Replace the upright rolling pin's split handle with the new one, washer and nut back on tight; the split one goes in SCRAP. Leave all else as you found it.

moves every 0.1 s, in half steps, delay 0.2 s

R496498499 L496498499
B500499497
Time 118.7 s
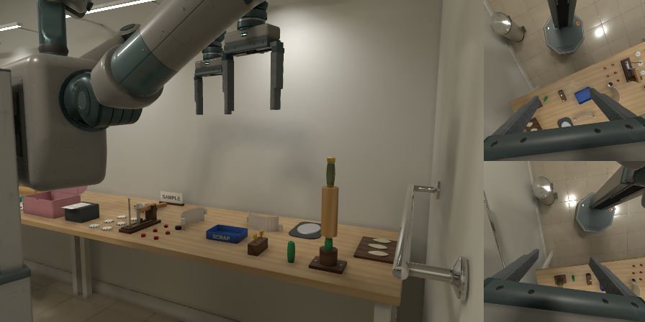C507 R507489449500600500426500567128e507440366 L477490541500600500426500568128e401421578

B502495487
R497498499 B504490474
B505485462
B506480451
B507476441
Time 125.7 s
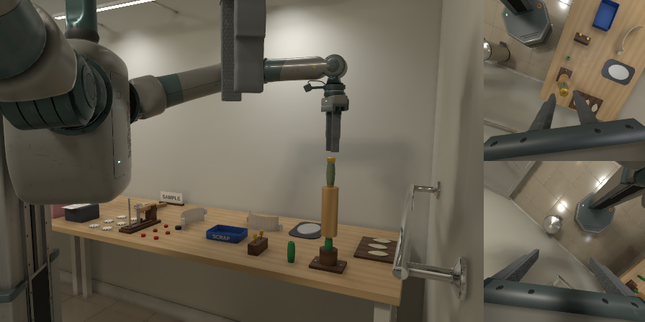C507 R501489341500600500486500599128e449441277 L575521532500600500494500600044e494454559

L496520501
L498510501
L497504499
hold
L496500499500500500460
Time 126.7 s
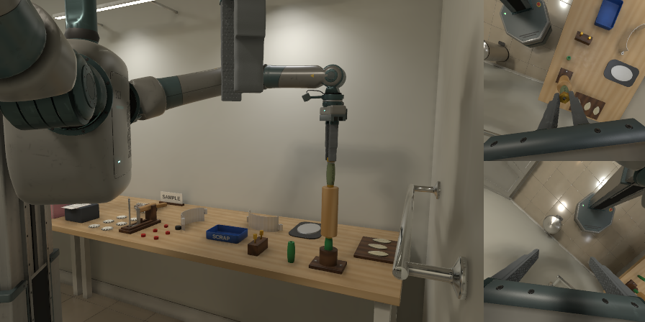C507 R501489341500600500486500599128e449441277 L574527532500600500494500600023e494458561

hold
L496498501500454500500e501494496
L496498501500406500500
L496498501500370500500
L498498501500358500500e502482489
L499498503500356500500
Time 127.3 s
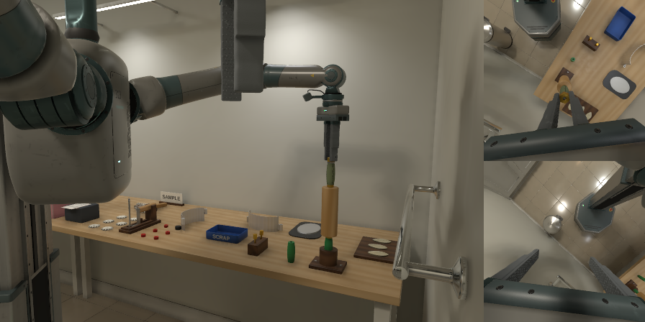C507 R501489341500600500486500599128e449441277 L574527532500600500465500593023e494457561

L497498503500356500500
L497498503500356500500
L497498503500356500500e502482489
L497498503500356500500
L496498501500356500500
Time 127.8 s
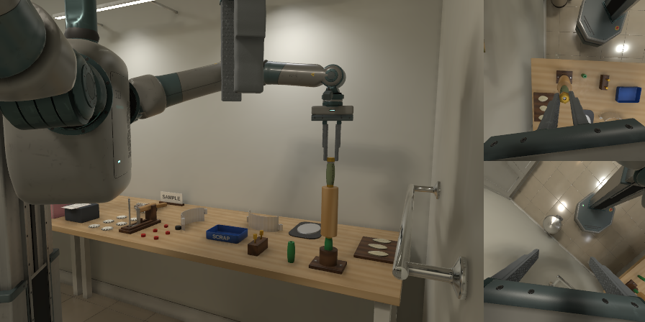C507 R501489341500600500486500599128e449441277 L574527532500600499401500517023e493453560

L496498501502356499500e505478483
L496498501501356502500
L496498501501356502500
L496498501501356502500e505476479
L496498501501356502500
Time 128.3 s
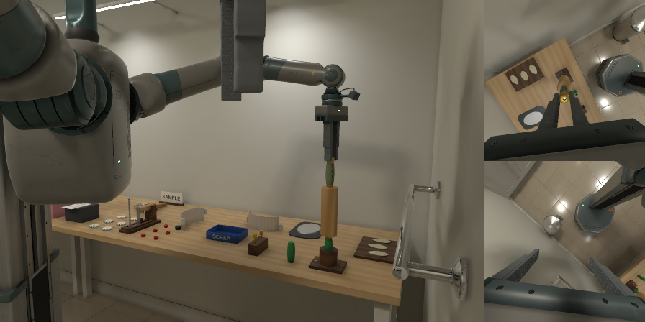C507 R501489341500600500486500599128e449441277 L575527532500600499436500423023e493449558

L496498501501356502500
L496498501501356502500
L496498501501356502500e506476475
L496498501500354500500
L496498501500354500500
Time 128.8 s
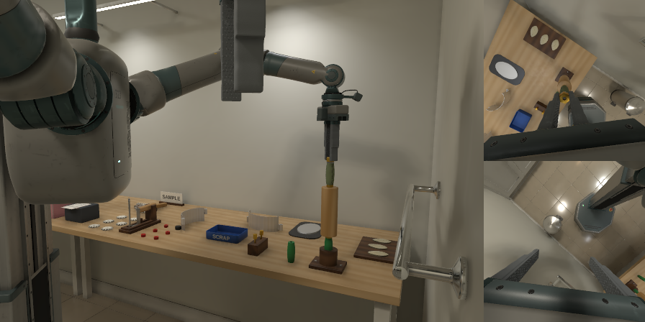C507 R501489341500600500486500599128e449441277 L575527532500600500534500406023e493443555

L496498501500356500500
L496498501500356500500e508474468
L496498501498356501500
L496498501498358501500
L496498501498372501500e509498488
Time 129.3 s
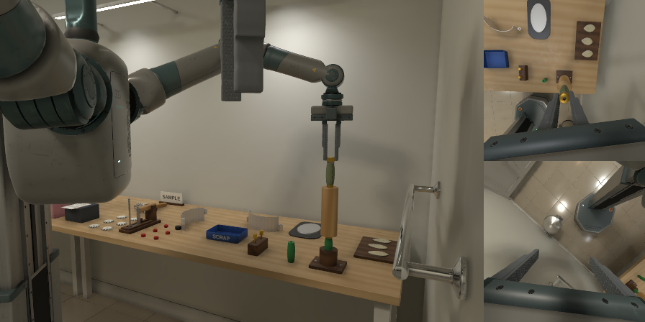C507 R501489341500600500486500599128e449441277 L574527532501600500598499483023e493437550

L498498501501390502500e505518507
L498498501501424502500e505532520
L497498503498454501511
L497498503498478501500
hold
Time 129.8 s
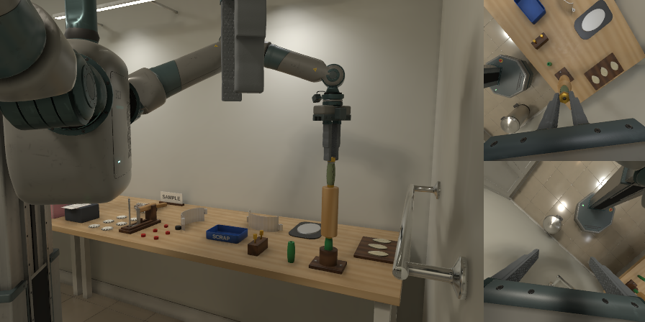C507 R501489341500600500486500599128e449441277 L575527532500600500581500559023e493436549

L496498501500498500500
L497498499500508500500e505512502
L497498499500548500500e503542527
L498500501500592500500e503572545
L498500505500626500500
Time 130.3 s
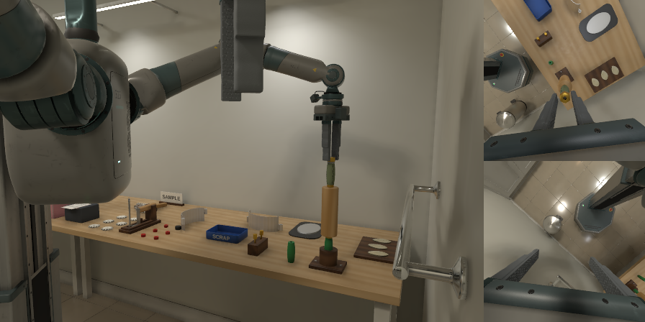C507 R501489341500600500486500599128e449441277 L574527532500600500579500562034e493438550

L498500507500638500500
L497498503500642500500
L496498499500644500500
L496498499499644498500
L496498501499644498500
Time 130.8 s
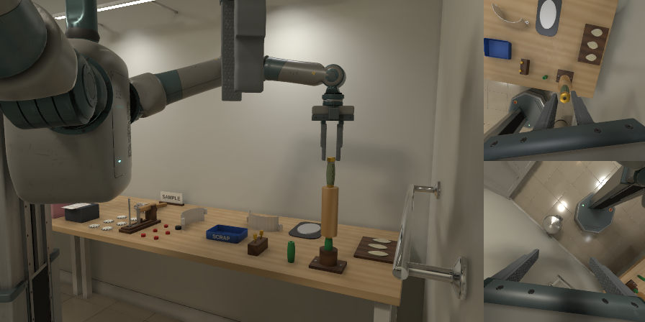C507 R501489341500600500486500599128e449441277 L574527533500600500597500476034e494449557

L498498501500644500500
L498498501500644500500
L498500501500644500500
L498498501500644500500e503520503
L496498501500644500500
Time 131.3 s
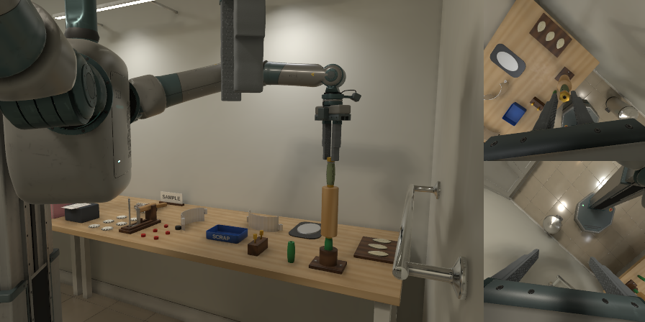C507 R501489341500600500486500599128e449441277 L574527532500600500528500404034e494454560

L496498501500644500500
L496498501500644500500e504514501
L498498501500644500500
L497500499500644500500
L498500501500644500500
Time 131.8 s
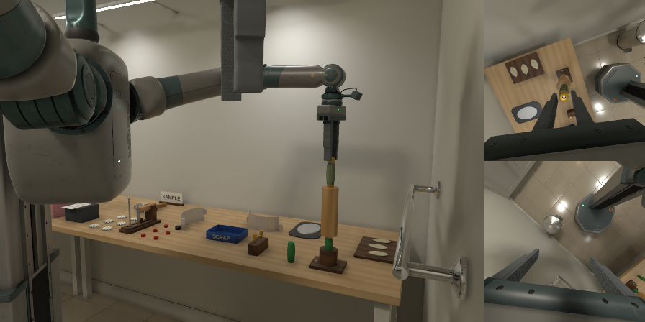C507 R501489341500600500486500599128e449441277 L574527532500600500424500435034e494458561

L496500501500644500500
L496498501500644500500e506512498
L496498501500644500500
L498498501500644500500
L498498501500644500500
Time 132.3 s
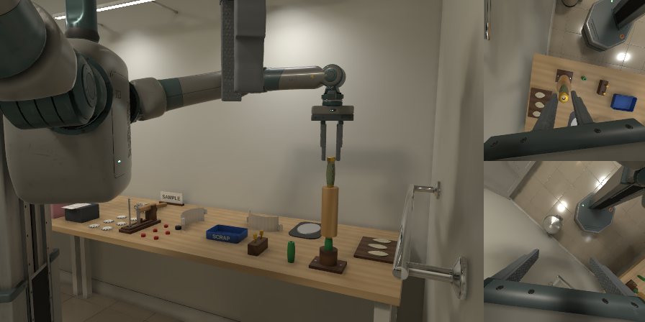C507 R501489341500600500486500599128e449441277 L574527532500600500403500523034e494461562

L498498501500640500500
L496498501500618500500e507506495
L496498501500588500500
L496498501500556500500
L498498501500534500500
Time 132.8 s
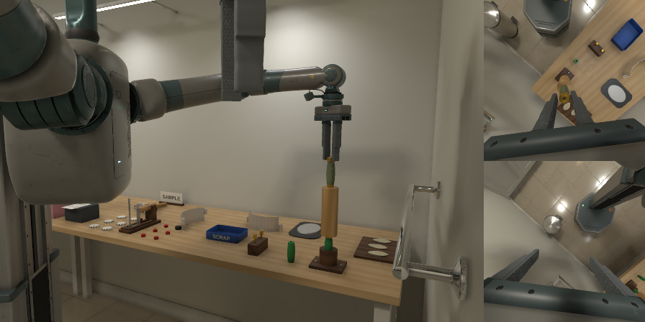C507 R501489341500600500486500599128e449441277 L574527532500600500469500595034e494463562

hold
hold
hold
L496498501500500500466
hold
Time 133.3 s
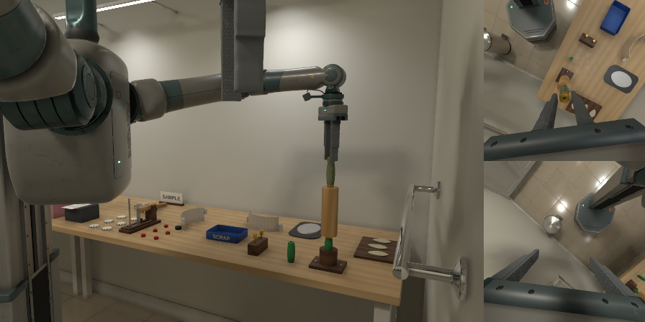C507 R501489341500600500486500599128e449441277 L574527532500600500484500599034e494463562

hold
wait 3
L496498501500454500500
L496498501500408500500
L496498501500370500500
L498498501500360500500e504488492
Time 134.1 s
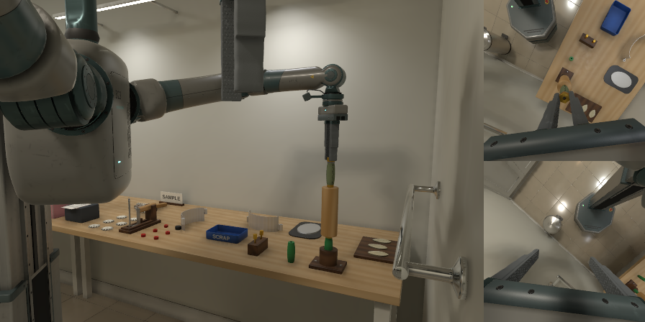C507 R501489341500600500486500599128e449441277 L574527532500600500479500598023e494463562

L498498501500356500500
L498498501500356500500
L496498501500356500500
L497498503501356502500
L497498503501356502500e503488490
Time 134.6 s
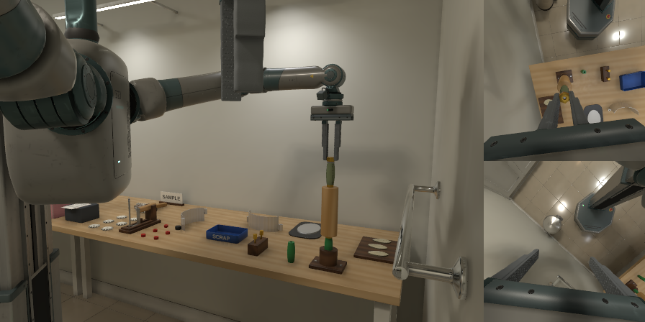C507 R501489341500600500486500599128e449441277 L574527532500600499407501537023e494461562

L496498501501356502500
L496498501500356500500
L496498501500356500500e505482490
L496498501500354500500
L496498501500354500500
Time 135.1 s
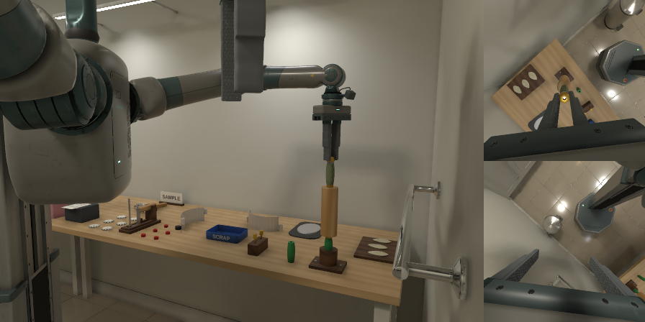C507 R501489341500600500486500599128e449441277 L574527532500600500421500438023e494458562

L496498501501356502500
L498498501501356502500
L498498501501356502500e507482483
L496498501500356500500
L496498501500356500500
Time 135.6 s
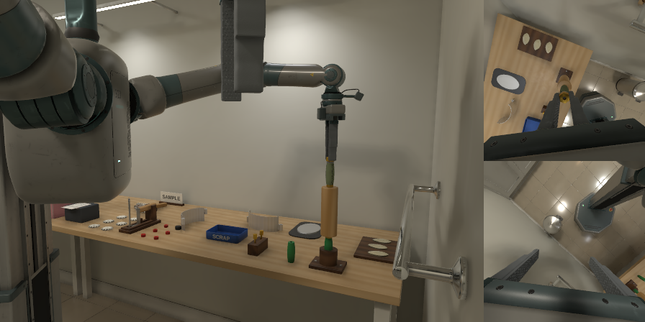C507 R501489341500600500486500599128e449441277 L575527532500600500514500401023e493455561

L496498501500356500500
L496498501500356500500e505482485
L496498501500356500500
L496498501500356500500
L496498501500360500500
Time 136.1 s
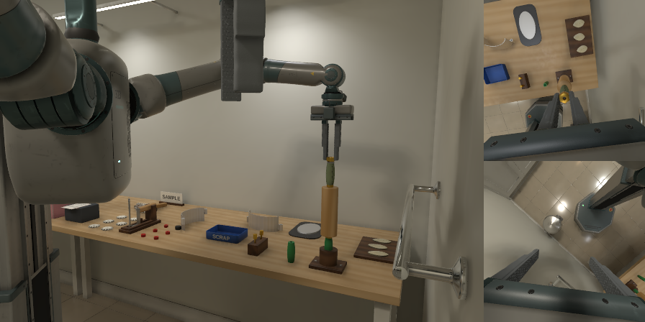C507 R501489341500600500486500599128e449441277 L574527532501600500593499462023e493451559

L496498501500382500500e507482483
L498498501500410500500
L498498501500442500500
L498498501500466500511
hold
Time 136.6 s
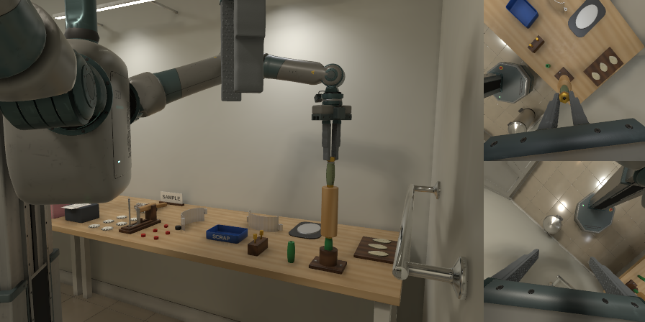C507 R501489341500600500486500599128e449441277 L574527532500600500584500555023e493446556

L496498501500502500500
L496498501500544500500
L496498501500590500500
L497500503500626500500
L499498503500640500500
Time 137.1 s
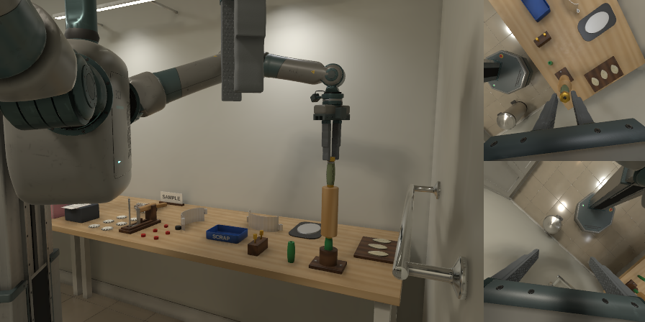C507 R501489341500600500486500599128e449441277 L574527532500600500581500558034e493446556

L497500503500644500500e505522507
L496498501500644500500
L496498499500644500500
L497498499500644500500
L498500501500644500500
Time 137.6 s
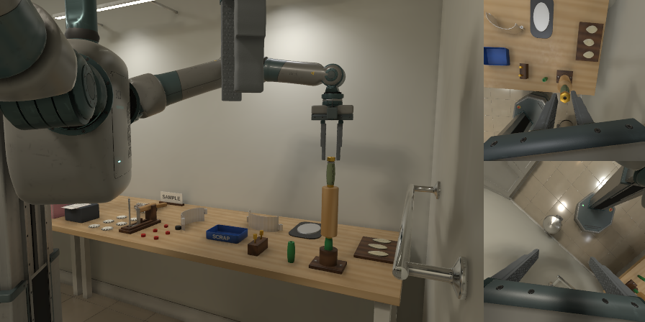C507 R501489341500600500486500599128e449441277 L574527533500600500594500466034e493450559

L499500503500644500500
L497500503500644500500e504514501
L496498501500644500500
L496498501500644500500
L498498501500644500500
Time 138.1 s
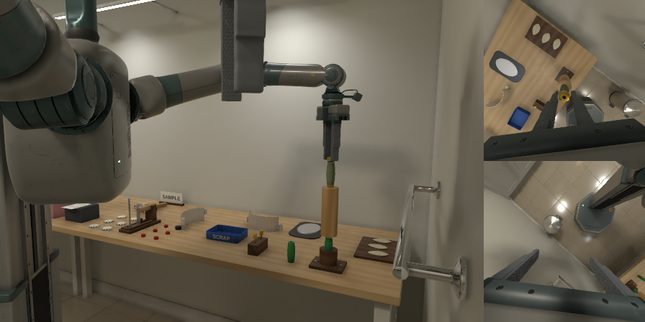C507 R501489341500600500486500599128e449441277 L574527532500600500518500402034e494455560

L498498501500644500500
L498498501500644500500
L498498501500644500500
L496500501500644500500e504514501
L496498501500644500500
